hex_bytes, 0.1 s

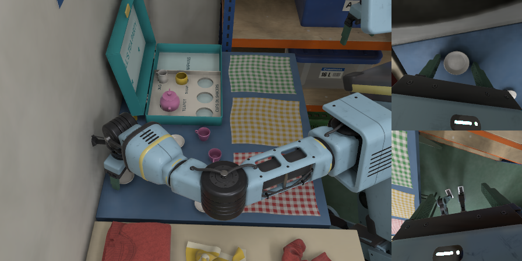R 547 782 1117, 0 100 0, 90 0 43, 110. L -207 932 656, -11 99 6, 41 -1 91, 74. Base. Camera 948, 0 75 66, 100 0 0

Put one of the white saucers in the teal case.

8008008008008008000008008008008008008005B7800800800
